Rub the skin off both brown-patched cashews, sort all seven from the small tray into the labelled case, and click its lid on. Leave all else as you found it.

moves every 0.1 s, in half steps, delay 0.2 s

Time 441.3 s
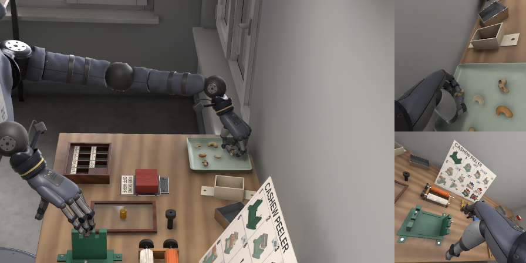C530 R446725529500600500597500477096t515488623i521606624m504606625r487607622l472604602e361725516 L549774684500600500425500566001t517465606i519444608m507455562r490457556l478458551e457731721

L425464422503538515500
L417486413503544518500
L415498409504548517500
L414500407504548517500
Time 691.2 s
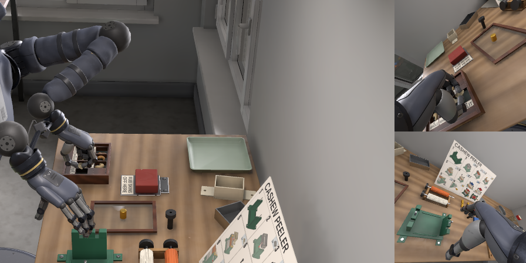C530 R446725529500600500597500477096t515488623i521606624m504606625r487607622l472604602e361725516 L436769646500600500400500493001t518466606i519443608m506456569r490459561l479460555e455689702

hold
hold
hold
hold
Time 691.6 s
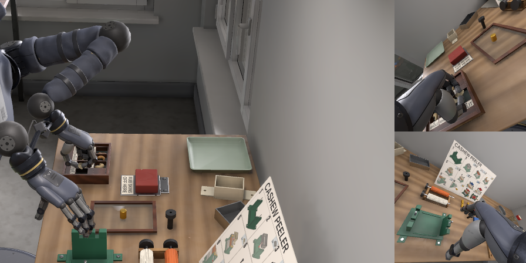C530 R446725529500600500597500477096t515488623i521606624m504606625r487607622l472604602e361725516 L436769646500600500400500493001t518466606i519443608m506456569r490459561l479460555e455689702

hold
hold
hold
hold
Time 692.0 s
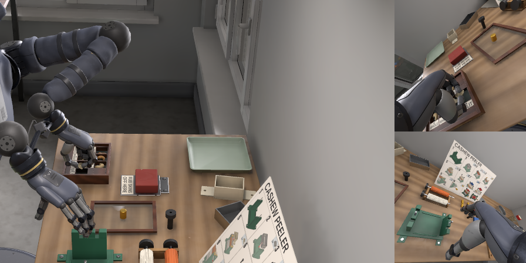C530 R446725529500600500597500477096t515488623i521606624m504606625r487607622l472604602e361725516 L436769646500600500400500493001t518466606i519443608m506456569r490459561l479460555e455689702

hold
hold
hold
hold
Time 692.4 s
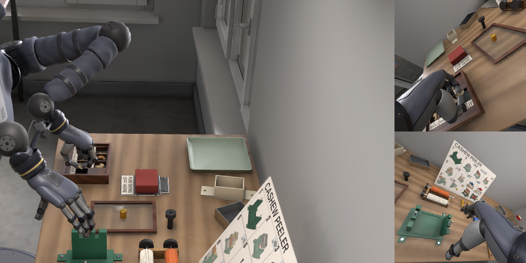C530 R446725529500600500597500477096t515488623i521606624m504606625r487607622l472604602e361725516 L436769646500600500400500493001t518466606i519443608m506456569r490459561l479460555e455689702

hold
hold
L500508500
L500516500
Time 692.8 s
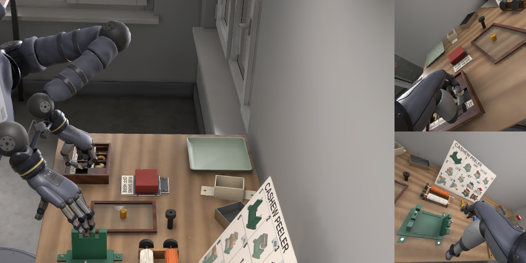C530 R446725529500600500597500477096t515488623i521606624m504606625r487607622l472604602e361725516 L436769646500600500400500493001t518466606i519443608m506456569r490459561l479460555e455689702

L502518501
L502516501
hold
hold
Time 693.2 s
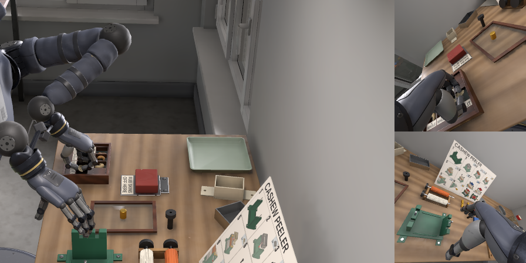C530 R446725529500600500597500477096t515488623i521606624m504606625r487607622l472604602e361725516 L436772646500600500400500493001t518466606i519443608m506456569r490459561l479460555e456691701

L500500500
hold
hold
hold
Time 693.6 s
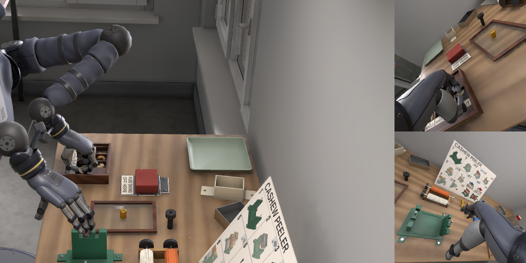C530 R446725529500600500597500477096t515488623i521606624m504606625r487607622l472604602e361725516 L436773646500600500400500493001t518466606i519443608m506456569r490459561l479460555e456692701

hold
hold
hold
hold
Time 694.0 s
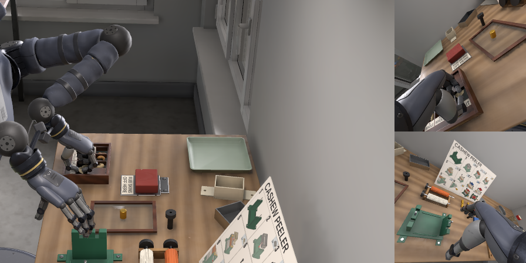C530 R446725529500600500597500477096t515488623i521606624m504606625r487607622l472604602e361725516 L436773646500600500400500493001t518466606i519443608m506456569r490459561l479460555e456692701

hold
hold
hold
hold
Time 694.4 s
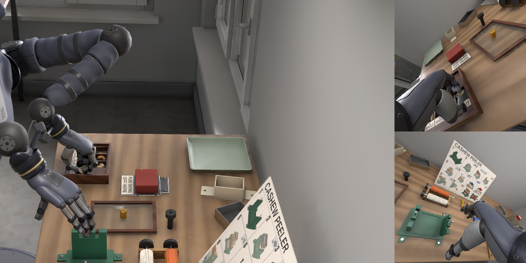C530 R446725529500600500597500477096t515488623i521606624m504606625r487607622l472604602e361725516 L436773646500600500400500493001t518466606i519443608m506456569r490459561l479460555e456692701

hold
hold
hold
hold
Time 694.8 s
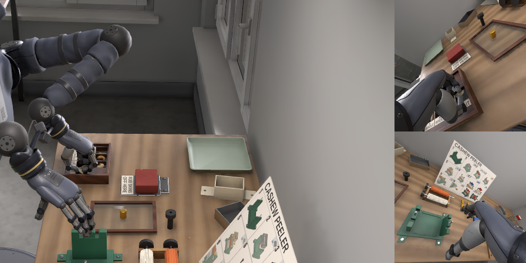C530 R446725529500600500597500477096t515488623i521606624m504606625r487607622l472604602e361725516 L436773646500600500400500493001t518466606i519443608m506456569r490459561l479460555e456692701

hold
hold
hold
Li500502499
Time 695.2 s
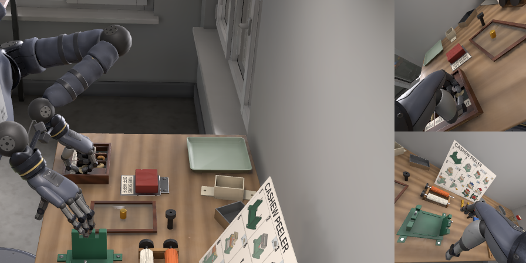C530 R446725529500600500597500477096t515488623i521606624m504606625r487607622l472604602e361725516 L436773646500600500400500493001t518466606i519443608m506456569r490459561l479460555e456692701

Lt500499500i500501500
Lt500501500i500499500
Lt500503500i500497500
Lt500505501i500496499
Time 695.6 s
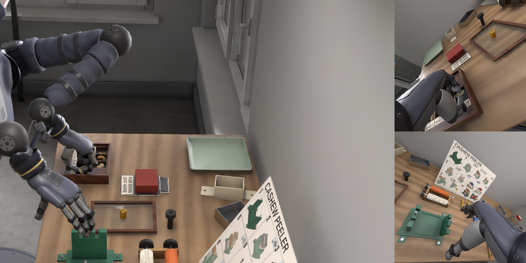C530 R446725529500600500597500477096t515488623i521606624m504606625r487607622l472604602e361725516 L436773646500600500400500493001t518466606i519443608m506456568r490459561l479460555e456692701

Lt500506501i499492500m500500501r500500501l500500501
Lt500504500i499493500m500500503r500500502l500500502
Lm500501504r500501503
Lm500500504r500501503l500500502
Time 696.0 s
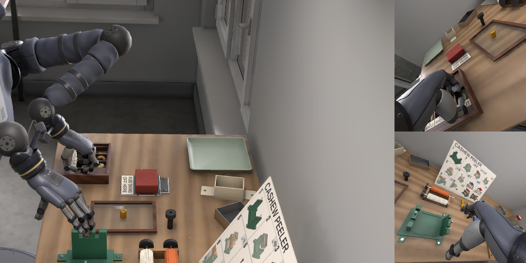C530 R446725529500600500597500477096t515488623i521606624m504606625r487607622l472604602e361725516 L436773646500600500400500493009t518471607i518438608m506456569r490459561l479460555e456692701

Lr500500502
L500494500r500500502l500500502
L501476498m500500501
L508456491500506500500
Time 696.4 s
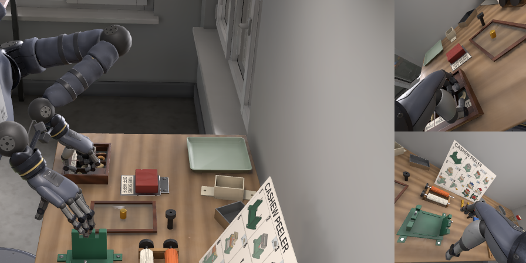C530 R446725529500600500597500477096t515488623i521606624m504606625r487607622l472604602e361725516 L436773646500600500400500493013t518472606i518434608m506456573r490460564l478460557e456692701

L521446473500520500500r500500501l501501501
L531448458500528500500
L531460461500526500500
L522476471500520500500
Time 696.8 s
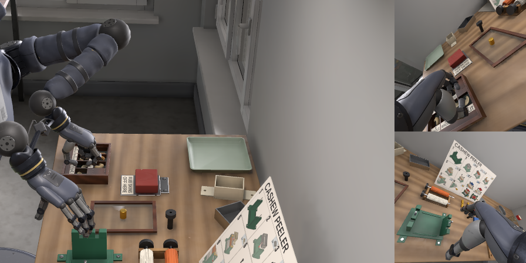C530 R446725529500600500597500477096t515488623i521606624m504606625r487607622l472604602e361725516 L438765643500600500400500499013t518473606i518434608m506456574r490460566l478460559e455687705

L510488485
hold
L500500500
hold
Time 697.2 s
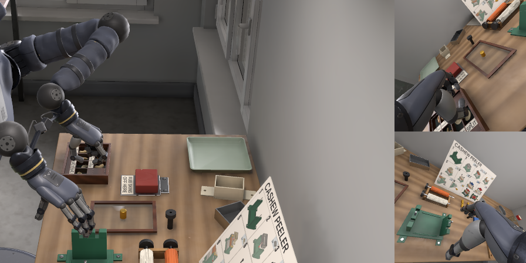C530 R446725529500600500597500477096t515488623i521606624m504606625r487607622l472604602e361725516 L443759637500600500401500514013t518473606i518434608m506456574r490460566l479461560e454685708

hold
hold
hold
Lt500502503i499497505m500500503
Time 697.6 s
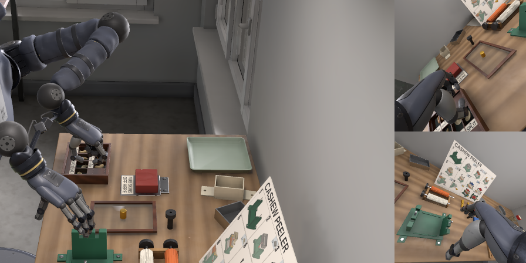C530 R446725529500600500597500477096t515488623i521606624m504606625r487607622l472604602e361725516 L443759637500600500401500513013t518473606i518434608m506456574r490460566l479461560e454685708

Lt500511512i500485514m499498519
Lt501523517i501471516m498477541
Lt501531513i504469509m500453543
Lt498527504i506479501m501443527
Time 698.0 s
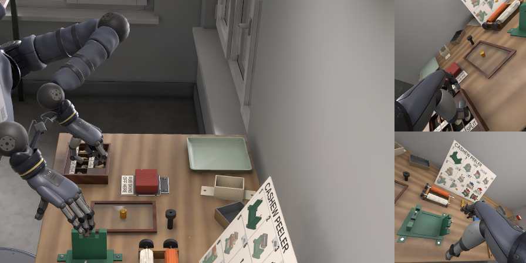C530 R446725529500600500597500477096t515488623i521606624m504606625r487607622l472604602e361725516 L443759637500600500401500513019t518476612i517428616m506457581r490460566l479461560e454685708

Lt497516499i505491499m502466509
Lm501481501
Li501499500
hold
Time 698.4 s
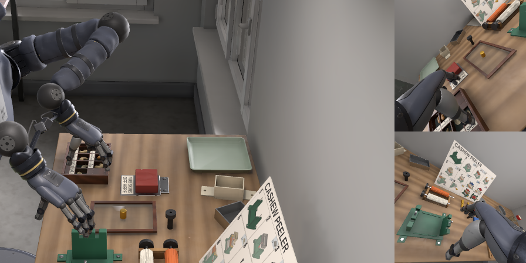C530 R446725529500600500597500477096t515488623i521606624m504606625r487607622l472604602e361725516 L443759637500600500401500513096t516510624i523395624m506401625r490460566l479461560e454685708

hold
hold
hold
hold
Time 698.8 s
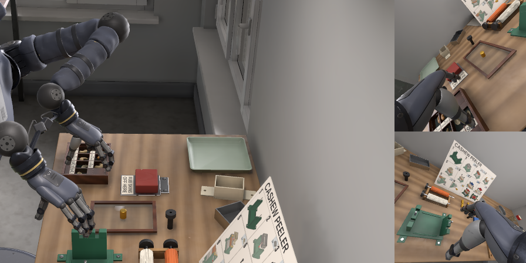C530 R446725529500600500597500477096t515488623i521606624m504606625r487607622l472604602e361725516 L443759637500600500401500513096t515512623i524394624m506394625r490460566l479461560e454685708

hold
hold
hold
hold
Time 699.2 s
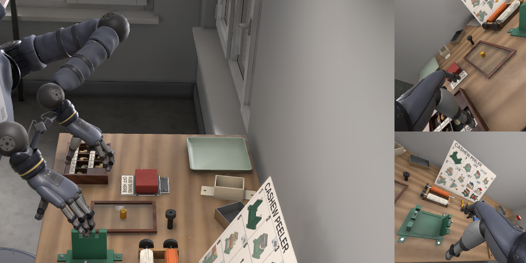C530 R446725529500600500597500477096t515488623i521606624m504606625r487607622l472604602e361725516 L443759637500600500401500513096t515512623i524394624m506394625r490460566l479461560e454685708

hold
hold
hold
hold
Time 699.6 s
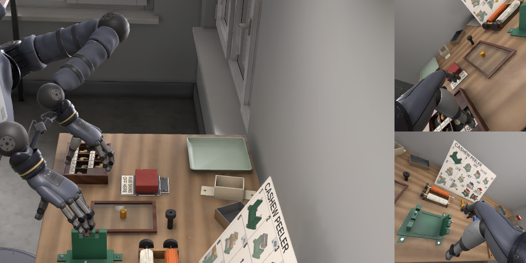C530 R446725529500600500597500477096t515488623i521606624m504606625r487607622l472604602e361725516 L443759637500600500401500513096t515512623i524394624m506394625r490460566l479461560e454685708

hold
hold
L512500484500512500500t500497501i500503501m500503500e500496506
L527500465500526500500t500489501i500511501m500512500e500500506
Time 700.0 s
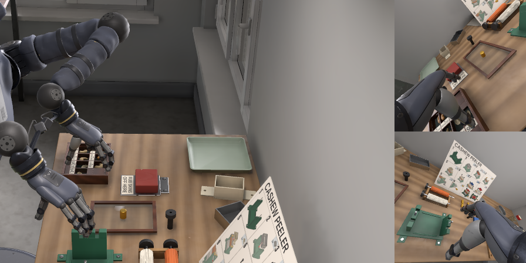C530 R446725529500600500597500477096t515488623i521606624m504606625r487607622l472604602e361725516 L443759637500600500401500513096t515512623i524394624m506394625r490460566l479461560e454685708

L536498452500534500500i500512501
L540500447500536500500t500488500i500511500m500511500
L543500444500538500500t499489500i500510500m500512500
L543500444500538500500t499487500i500511500m500512500
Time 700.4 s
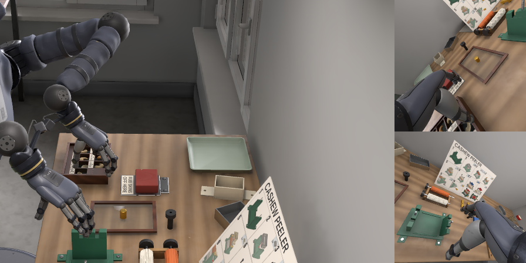C530 R446725529500600500597500477096t515488623i521606624m504606625r487607622l472604602e361725516 L448759631500600500404500529083t516503625i523405626m506404625r490460566l479461560e454685709

L541498443497538500500t500487500i500510500m500512500
L541498443497540500500t500489500i500511500m500512500e504512495
L543500444498540499500t500499500i500503500m500501500
L543500444498538499500t500494499i500504499m500504499r500500499l500500499
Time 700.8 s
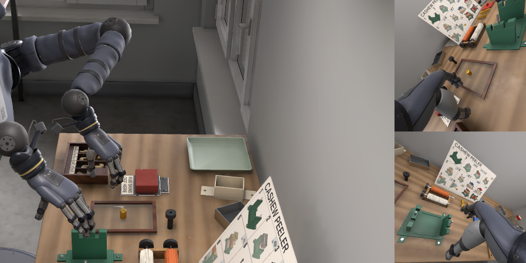C530 R446725529500600500597500477096t515488623i521606624m504606625r487607622l472604602e361725516 L458759617500600500418500557051t515486624i523420626m506420626r490460566l479461560e455689708

L541502443499538502500t500499500i500504500m500504500r499500500l500501500
L538504446499538502500t500496500i500505500l500500501
L530510459498528499500t500496500i500502500m500502500l500500501
L519516474498518499500t501484497i500507499m500507498r500500497l500499498
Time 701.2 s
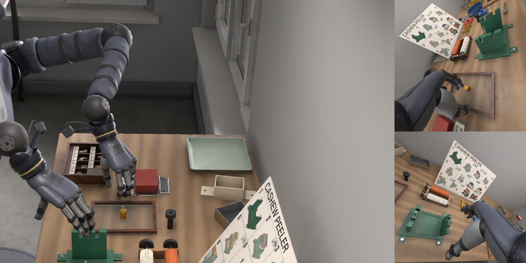C530 R446725529500600500597500477096t515488623i521606624m504606625r487607622l472604602e361725516 L466759607500600501435499576041t515481624i523425625m506425625r490460566l479461559e456693704

L508514488t500498500i500502500m500502500r501500500l500500499
Lt500503500i500499500m500499500
L500500500t500507501
Lm500498500l501500501
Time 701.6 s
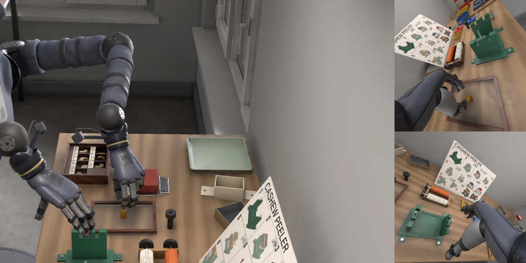C530 R446725529500600500597500477096t515488623i521606624m504606625r487607622l472604602e361725516 L471762600500600500447500585026t515472623i523431625m506431624r490460565l478461558e457698700

hold
hold
hold
hold
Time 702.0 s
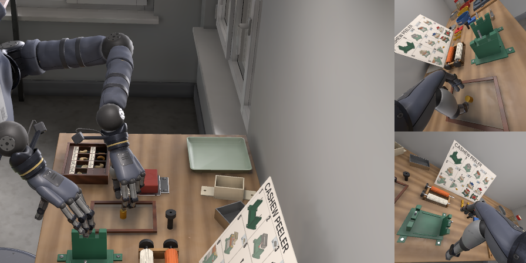C530 R446725529500600500597500477096t515488623i521606624m504606625r487607622l472604602e361725516 L471762600500600500447500585035t515478624i523428625m506428625r490460566l479461560e457698700

hold
hold
hold
hold
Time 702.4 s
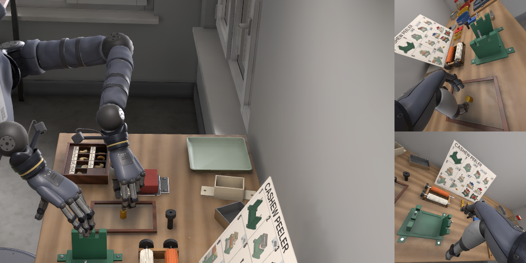C530 R446725529500600500597500477096t515488623i521606624m504606625r487607622l472604602e361725516 L471762600500600500447500585036t515478624i523428625m506428625r490460566l479461560e457698700

hold
hold
hold
hold
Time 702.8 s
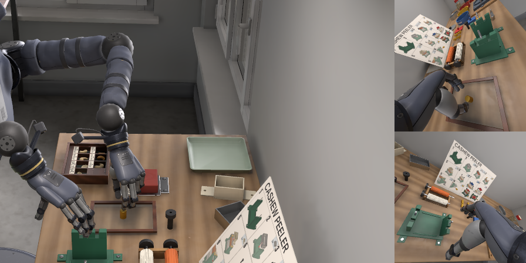C530 R446725529500600500597500477096t515488623i521606624m504606625r487607622l472604602e361725516 L471762600500600500447500585036t515478624i523428625m506428625r490460566l479461560e457698700

hold
hold
hold
hold
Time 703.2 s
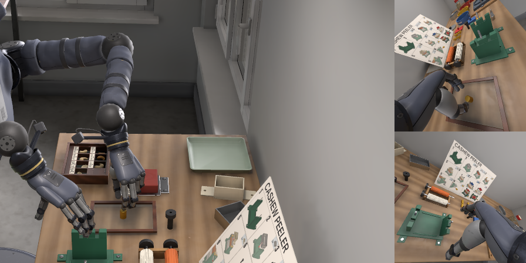C530 R446725529500600500597500477096t515488623i521606624m504606625r487607622l472604602e361725516 L471762600500600500447500585036t515478624i523428625m506428625r490460566l479461560e457698700

hold
hold
hold
hold
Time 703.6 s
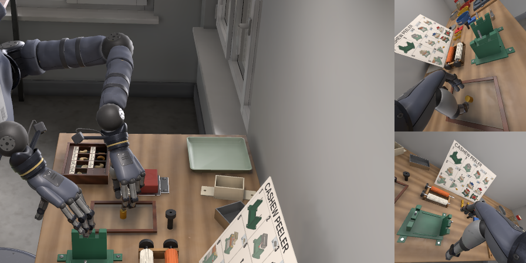C530 R446725529500600500597500477096t515488623i521606624m504606625r487607622l472604602e361725516 L471762600500600500447500585036t515478624i523428625m506428625r490460566l479461560e457698700

hold
hold
hold
hold
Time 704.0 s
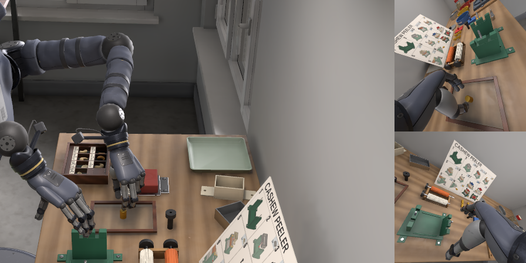C530 R446725529500600500597500477096t515488623i521606624m504606625r487607622l472604602e361725516 L471762600500600500447500585036t515478624i523428625m506428625r490460566l479461560e457698700

hold
hold
hold
hold
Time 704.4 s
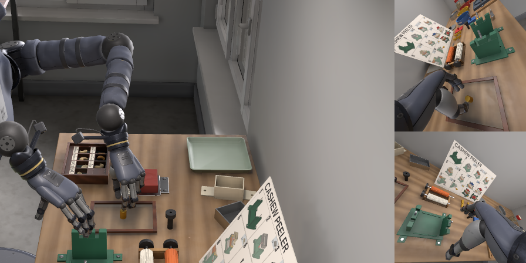C530 R446725529500600500597500477096t515488623i521606624m504606625r487607622l472604602e361725516 L471762600500600500447500585036t515478624i523428625m506428625r490460566l479461560e457698700

hold
hold
hold
hold
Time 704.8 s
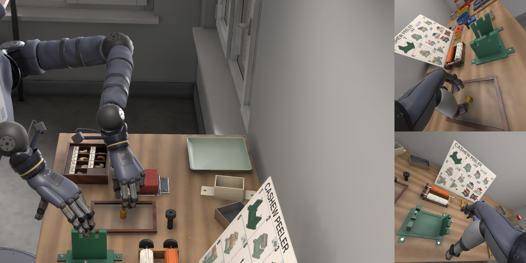C530 R446725529500600500597500477096t515488623i521606624m504606625r487607622l472604602e361725516 L471762600500600500447500585036t515478624i523428625m506428625r490460566l479461560e457698700

hold
hold
hold
hold
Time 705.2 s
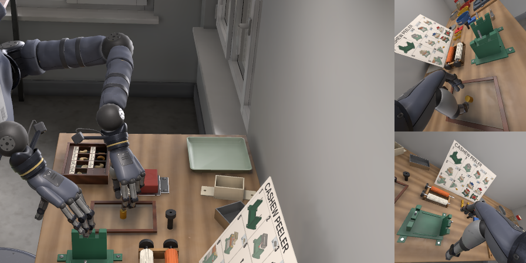C530 R446725529500600500597500477096t515488623i521606624m504606625r487607622l472604602e361725516 L471762600500600500447500585036t515478624i523428625m506428625r490460566l479461560e457698700

hold
hold
hold
hold
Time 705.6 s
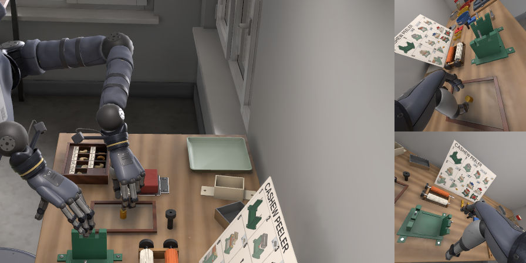C530 R446725529500600500597500477096t515488623i521606624m504606625r487607622l472604602e361725516 L471762600500600500447500585036t515478624i523428625m506428625r490460566l479461560e457698700

hold
hold
hold
hold
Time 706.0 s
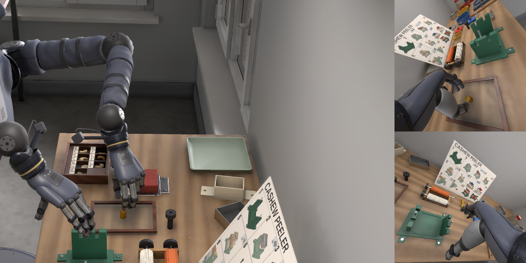C530 R446725529500600500597500477096t515488623i521606624m504606625r487607622l472604602e361725516 L471762600500600500447500585036t515478624i523428625m506428625r490460566l479461560e457698700

hold
hold
hold
hold
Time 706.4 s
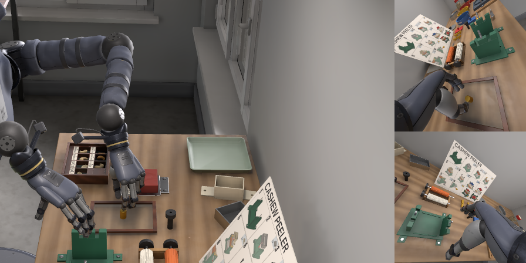C530 R446725529500600500597500477096t515488623i521606624m504606625r487607622l472604602e361725516 L471762600500600500447500585036t515478624i523428625m506428625r490460566l479461560e457698700

hold
hold
hold
hold
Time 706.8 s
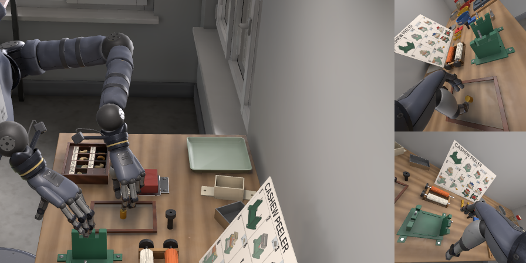C530 R446725529500600500597500477096t515488623i521606624m504606625r487607622l472604602e361725516 L471762600500600500447500585036t515478624i523428625m506428625r490460566l479461560e457698700

hold
hold
hold
hold
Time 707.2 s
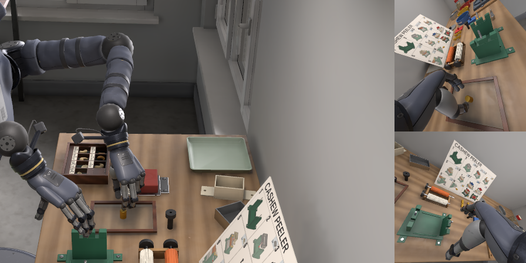C530 R446725529500600500597500477096t515488623i521606624m504606625r487607622l472604602e361725516 L471762600500600500447500585036t515478624i523428625m506428625r490460566l479461560e457698700

hold
hold
hold
hold
